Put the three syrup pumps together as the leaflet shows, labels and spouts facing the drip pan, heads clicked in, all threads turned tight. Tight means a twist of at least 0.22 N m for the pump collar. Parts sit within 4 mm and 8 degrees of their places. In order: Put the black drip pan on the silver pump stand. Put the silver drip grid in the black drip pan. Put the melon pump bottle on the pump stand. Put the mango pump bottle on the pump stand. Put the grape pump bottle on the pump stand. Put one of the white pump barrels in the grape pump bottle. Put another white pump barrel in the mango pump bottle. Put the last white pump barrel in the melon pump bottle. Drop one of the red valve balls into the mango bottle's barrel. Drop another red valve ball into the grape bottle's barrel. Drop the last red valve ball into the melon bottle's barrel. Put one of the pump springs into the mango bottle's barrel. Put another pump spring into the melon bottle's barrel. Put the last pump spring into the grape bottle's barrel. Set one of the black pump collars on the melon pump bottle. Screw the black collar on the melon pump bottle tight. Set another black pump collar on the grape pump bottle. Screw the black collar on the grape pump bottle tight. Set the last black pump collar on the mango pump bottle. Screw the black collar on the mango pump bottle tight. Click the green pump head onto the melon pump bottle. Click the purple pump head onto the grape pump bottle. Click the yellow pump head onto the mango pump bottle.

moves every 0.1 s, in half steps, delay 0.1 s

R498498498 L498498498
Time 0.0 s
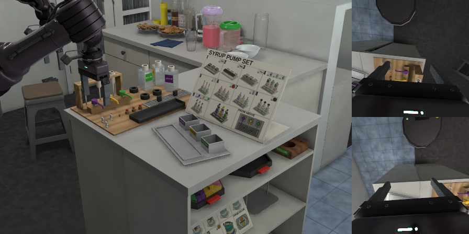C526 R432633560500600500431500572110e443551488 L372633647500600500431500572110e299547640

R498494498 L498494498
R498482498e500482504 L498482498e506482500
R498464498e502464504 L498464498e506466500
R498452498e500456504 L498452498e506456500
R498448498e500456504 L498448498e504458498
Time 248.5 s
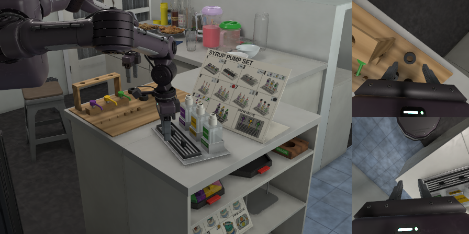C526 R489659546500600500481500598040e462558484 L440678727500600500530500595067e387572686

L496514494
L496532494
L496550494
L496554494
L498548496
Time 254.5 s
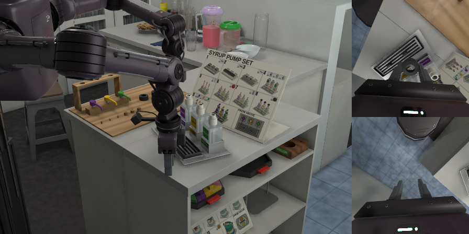C526 R492660491500600500508500600040e449558440 L496659610500600501532499595042e438565650

hold
hold
hold
hold
hold
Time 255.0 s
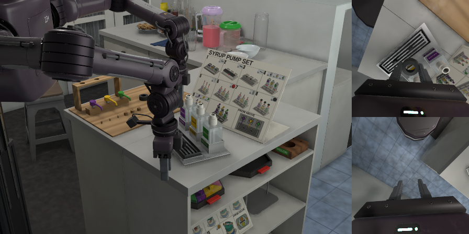C526 R491659490500600499510500599040e448558438 L497659609500600500534500594042e440565648

hold
hold
hold
hold
hold
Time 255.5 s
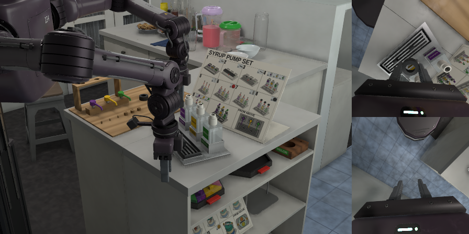C526 R491660489500600500510500599040e448558437 L498659608500600500534500594042e440565648

L508496494500498500500
L520490484500496500500
L537484475500492500500e539482463
L553478467500488500500e549478449
L569474459500486500500e559480431
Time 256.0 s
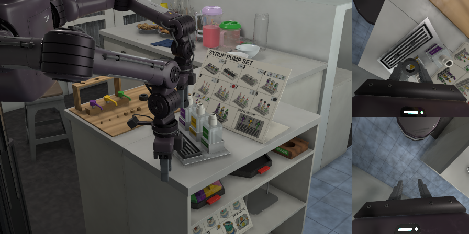C526 R491660489500600500510500599040e448558437 L506656603500600500528500596042e447562641

L577472454502484500500e564480415
L583470452502484498500e560486409
L581470452500484498500e554500405
L571474457500484500500e548504399
L559478465500486500500
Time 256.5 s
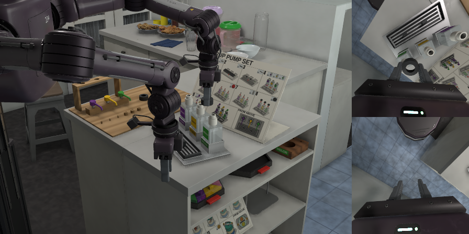C526 R491660489500600500510500599040e448558437 L528649591499600500513500599042e461560618

L543484475500492498500
L524490484500496498500
L508494494
hold
hold
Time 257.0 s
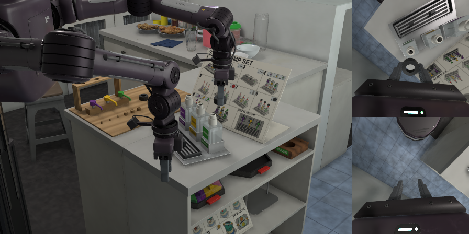C526 R491660488500600500510500599040e448558437 L535647587500600500509500600042e465561607

hold
hold
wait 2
L492500502
hold
hold
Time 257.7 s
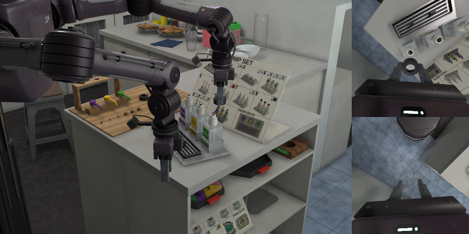C526 R491660489500600500510500599040e448558437 L535647587500600500509500600042e465561608

hold
hold
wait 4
L490502500
L482506500
L474516499
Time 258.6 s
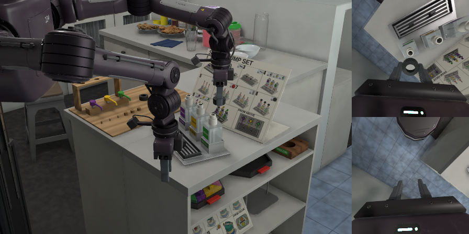C526 R491660488500600500510500599040e448558437 L534648587500600500509500600042e464561609

L472524501500498500500
L476534502
L484540500
L490540500
L496534498
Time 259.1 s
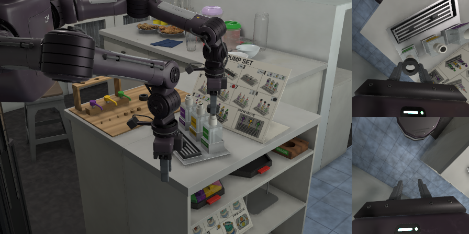C526 R491659489500600500510500599040e448558437 L529658587500600500508500600042e463565614

L496524498
L496516500
L496512502
L496510500
L496504500
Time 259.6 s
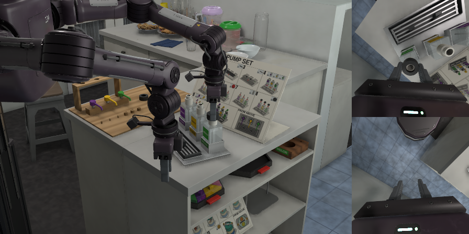C526 R491660489500600500510500599040e448558437 L529663587500600500508500600042e464568613

L496502500
hold
hold
L496498500500546500500
L496498500500592500500e506482484
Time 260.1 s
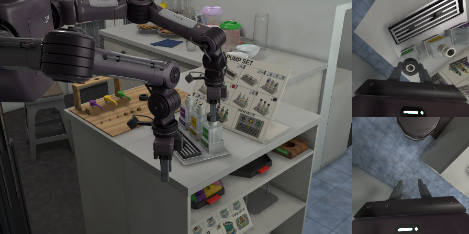C526 R491660489500600500510500599040e448558437 L529664587500600500522500598042e464568613

L496498500500608500500
L494498500500608500500
L494498500500610500500e504494488
L494498500500608500500e502506488
L496498500500608500500
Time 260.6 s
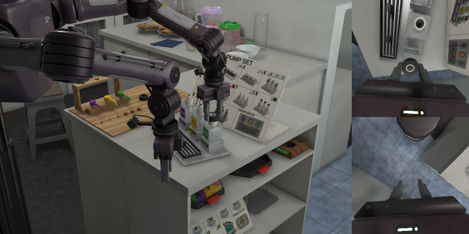C526 R491659489500600500510500599040e448558437 L529664587500600500595500532042e464563612

L496498500500610500500e504504490
L496498500500610500500e504510492
L496498500500608500500
L496498500500608500500e504504490
L496498500500610500500e504508492
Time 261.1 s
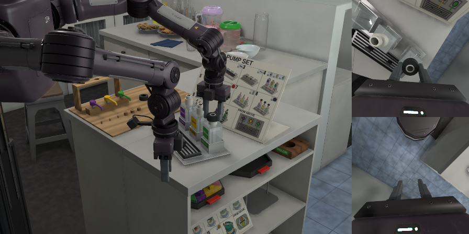C526 R491659489500600500510500599040e448558437 L529664587500600500576500435042e464563611

L496498500500608500500e502512490
L496498500500608500500e504506492
L494498500500608500500e502506492
L494498498500610500500e502506490
L494498498500610502500e506508490
